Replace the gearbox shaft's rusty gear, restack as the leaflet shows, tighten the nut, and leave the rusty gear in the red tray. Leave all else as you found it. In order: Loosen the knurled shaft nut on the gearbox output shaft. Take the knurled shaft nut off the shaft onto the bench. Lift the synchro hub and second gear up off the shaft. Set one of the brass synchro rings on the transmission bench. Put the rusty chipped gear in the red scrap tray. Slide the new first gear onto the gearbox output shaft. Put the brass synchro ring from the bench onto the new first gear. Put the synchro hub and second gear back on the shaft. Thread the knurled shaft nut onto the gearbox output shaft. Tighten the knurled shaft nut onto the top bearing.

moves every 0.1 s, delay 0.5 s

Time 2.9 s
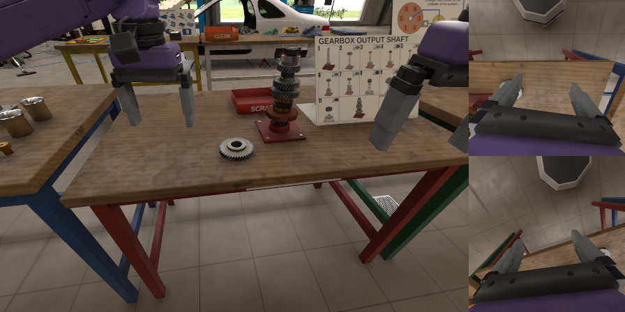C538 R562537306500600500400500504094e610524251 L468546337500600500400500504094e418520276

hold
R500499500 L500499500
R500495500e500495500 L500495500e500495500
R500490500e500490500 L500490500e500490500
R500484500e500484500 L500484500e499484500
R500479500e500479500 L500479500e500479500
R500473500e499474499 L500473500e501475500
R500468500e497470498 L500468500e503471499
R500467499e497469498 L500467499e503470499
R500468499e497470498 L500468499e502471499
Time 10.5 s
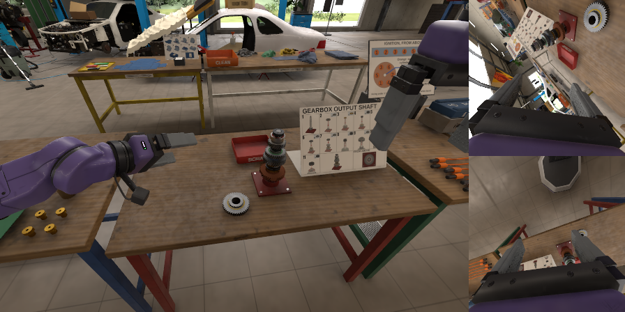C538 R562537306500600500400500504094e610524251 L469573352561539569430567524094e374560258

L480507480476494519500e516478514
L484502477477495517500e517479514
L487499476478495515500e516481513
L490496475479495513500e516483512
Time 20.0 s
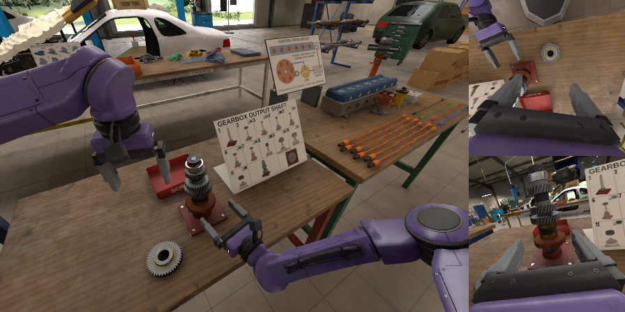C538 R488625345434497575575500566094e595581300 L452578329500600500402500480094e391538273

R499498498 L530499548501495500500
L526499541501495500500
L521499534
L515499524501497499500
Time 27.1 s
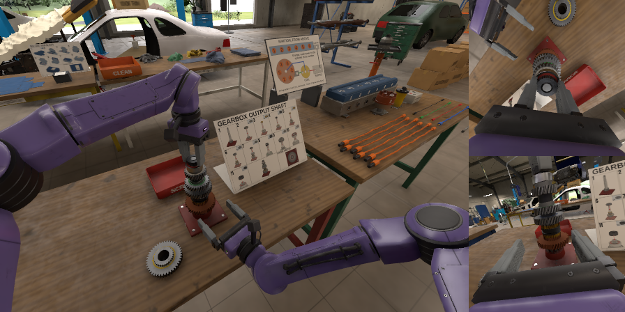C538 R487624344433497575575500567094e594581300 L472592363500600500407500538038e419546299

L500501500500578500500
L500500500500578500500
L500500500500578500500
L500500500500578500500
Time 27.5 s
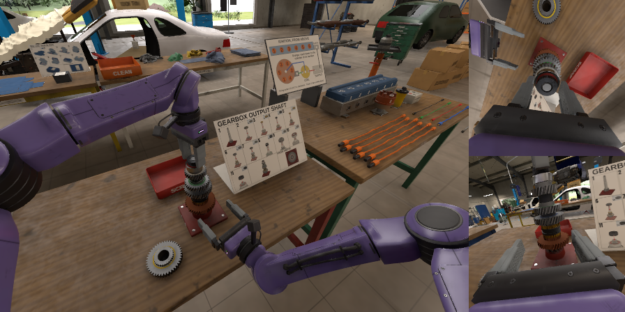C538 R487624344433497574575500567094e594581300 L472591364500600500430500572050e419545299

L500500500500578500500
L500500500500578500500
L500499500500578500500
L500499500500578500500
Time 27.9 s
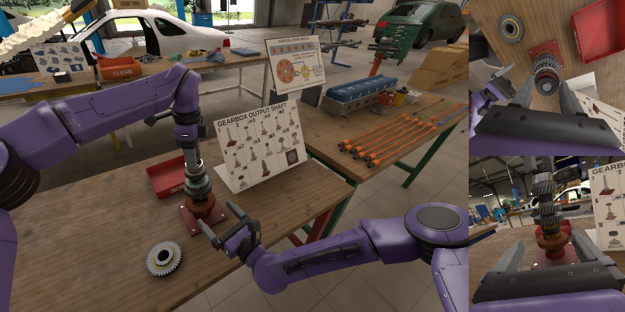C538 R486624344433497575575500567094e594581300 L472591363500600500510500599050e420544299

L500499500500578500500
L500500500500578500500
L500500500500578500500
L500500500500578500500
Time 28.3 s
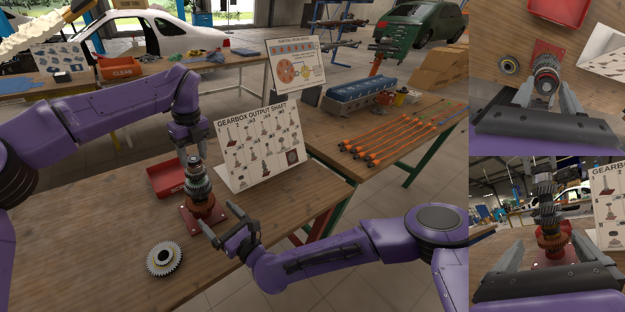C538 R486624344433497574575500567094e594581300 L472591363500600500583500556050e420543298

L500500500500578500500
L500500499500578500500
L500500499500578500500
L500500500500578500500
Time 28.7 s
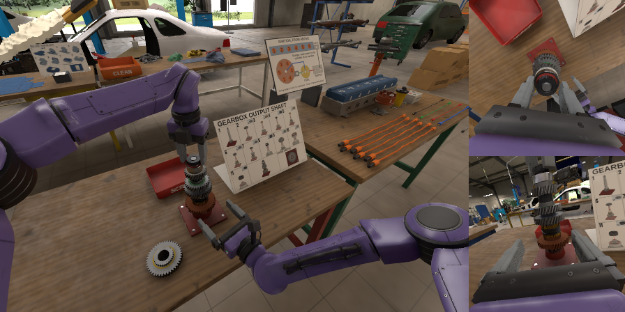C538 R486624344433497574575500567094e594581300 L472591364500600500596500471050e420543298

L500499500500578500500
L500500500500578500500
L500500500500578500500
L500500500500578500500
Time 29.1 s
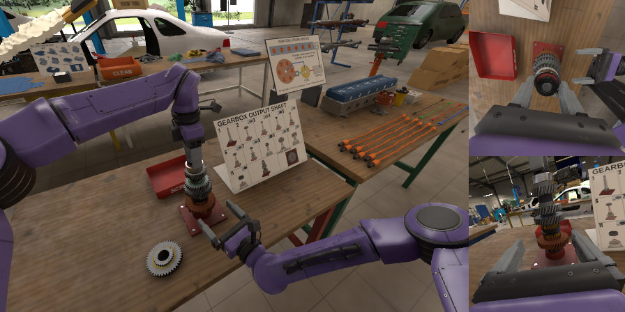C538 R487624344433497574575500567094e594581300 L472591364500600500539500408050e420542298

L500499500500574500500
L500499500500554501500
L500500500500530501500
hold
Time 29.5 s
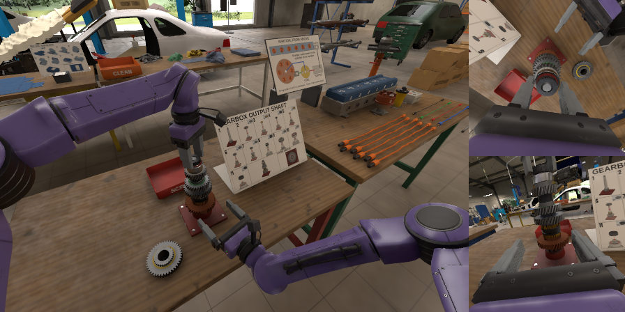C538 R487624344433497575575500567094e594581300 L472591363500600500454500411050e420542298

L500500500500503500500
hold
hold
hold
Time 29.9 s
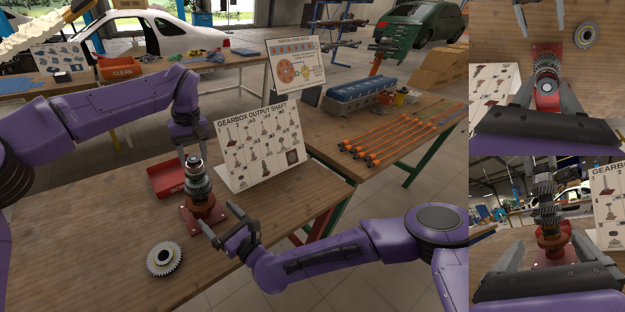C538 R487624344433497575575500567094e594581300 L472591363500600500404500473050e420541298

L500500499500475500460
L500500499500451500460
L500500500500431500461
L500500500500424500500
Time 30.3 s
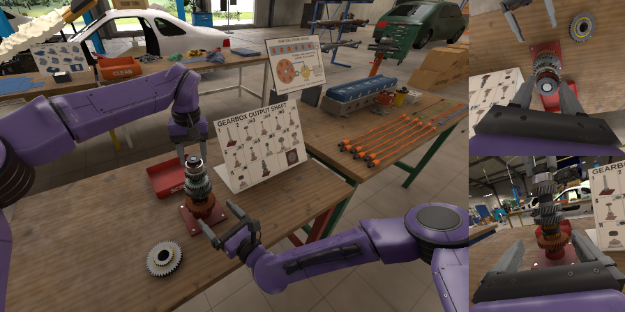C538 R487624344433497574575500567094e594581300 L472591364500600500401500483050e421541298

L501500500500422500500
L501500500500422500500
L501500500500422500500
L501500500500422500500
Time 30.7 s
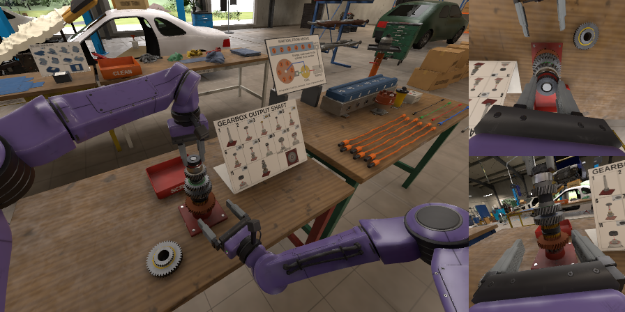C538 R487624344433497574575500567094e594581300 L472591363500600500411500454039e421541297

L501500500500422500500
L501500500501422500500
L500500500501422500500
L500500500501422500500
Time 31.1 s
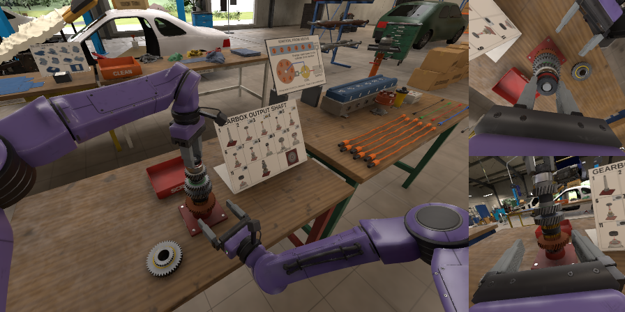C538 R487624344433497575575500567094e594581300 L472591364500600500478500402039e421542298

L500500500500422500500
L500500500500422500500
L500500500500421500500
L500500500500421500500
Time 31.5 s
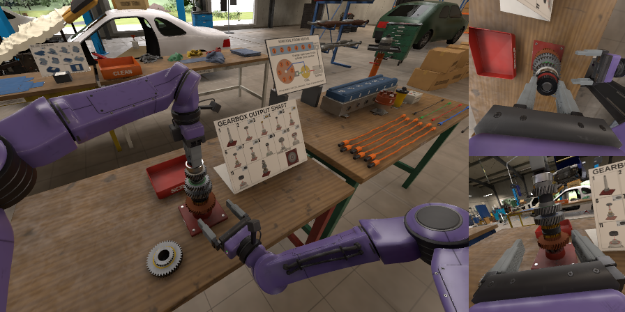C538 R487624344433497575575500567094e594581300 L472591363500600500561500421039e421542298

L500500500500422500500
L500500500500422500500
L500500500500422500500
L500500500500422500500
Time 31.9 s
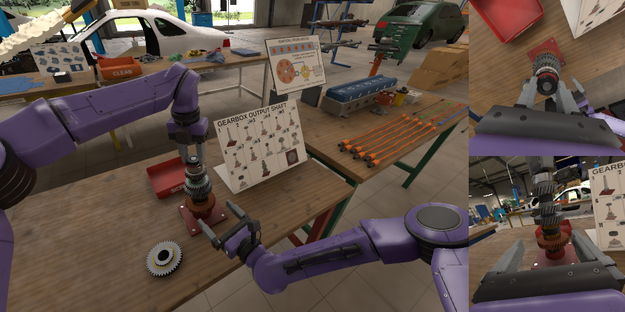C538 R487624344433497574575500567094e594581300 L472591363500600500600500496039e420543298

L500500500500422500500
L500500500500422500500
L500501500500421500500
L500501500500421500500e498507503
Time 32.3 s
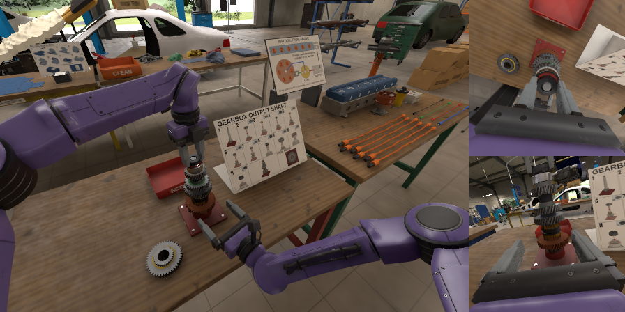C538 R486624344433497575575500567094e594581300 L472591363500600500566500575039e420543298

L500501500500422500500
L500501500500426500500
L500501500500446500500
hold
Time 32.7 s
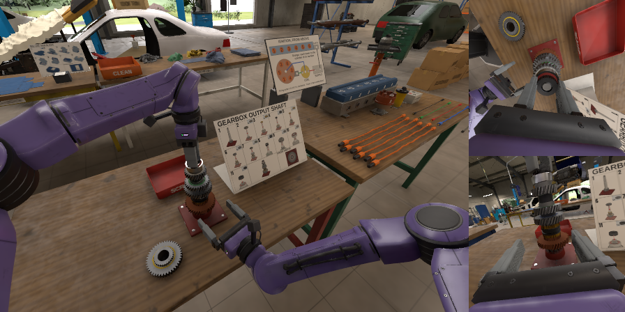C538 R486624344433497575575500567094e594581300 L472591363500600500485500599039e419544299

L500501500500489500500
hold
hold
hold
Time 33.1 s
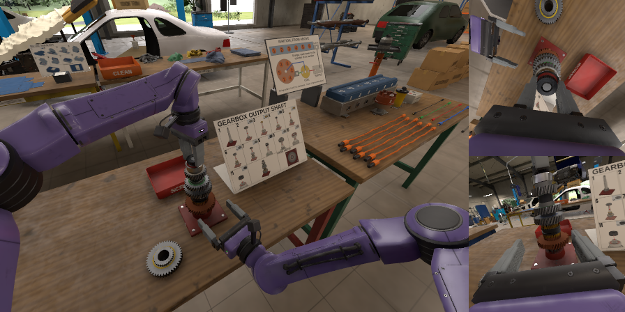C538 R486624344433497574575500567094e594581300 L472591364500600500415500553039e419546299

L500501500500524500511
L500501500500549500500
L500500500500570500500
L500499499500576500500
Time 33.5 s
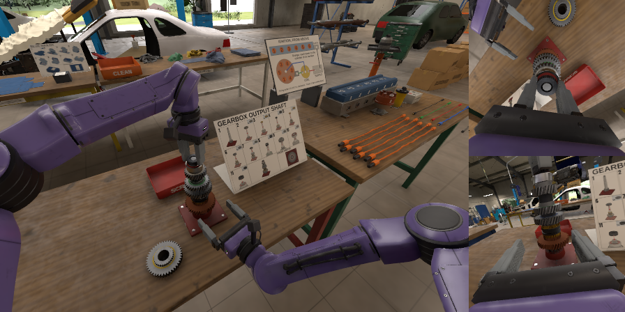C538 R486624344433497574575500567094e594581300 L472591364500600500407500538039e419546300

L500499499500578500500
L500499499500578500500
L500500500500578500500
L500500500500578500500
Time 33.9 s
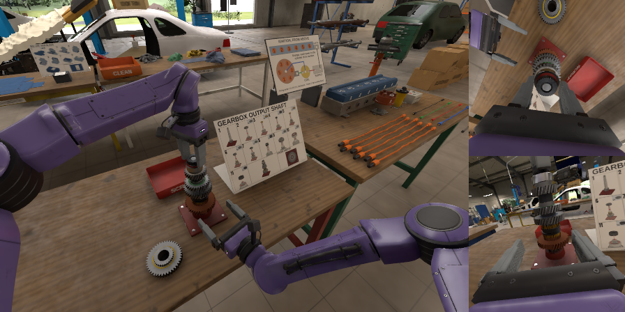C538 R487624344433497575575500567094e594581300 L472591364500600500423500563050e419546299

L500500500500578500500
L500500500500578500500
L500500500500578500500
L500500500501578500500
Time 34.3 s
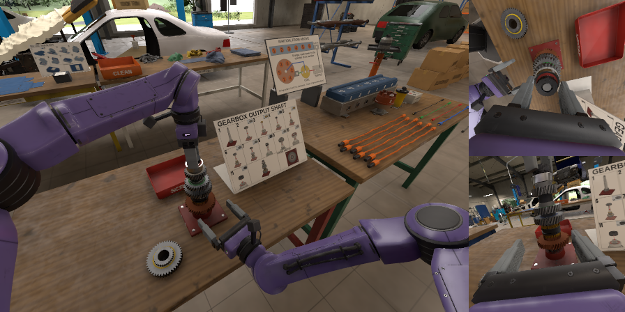C538 R487624344433497574575500567094e594581300 L472591363500600500499500600050e419545299

L500499500500578500500
L500499500500578500500
L500500500500578500500
L500500500500578500500
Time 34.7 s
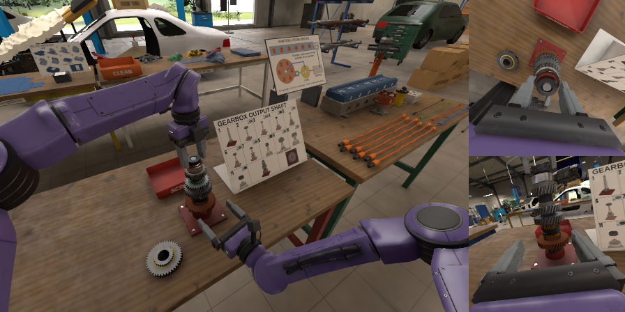C538 R487624344433497575575500567094e594581300 L472591363500600500577500564050e420544299

L500500500500578500500
L500500500500578500500
L500500500500578500500
L500500500500578500500
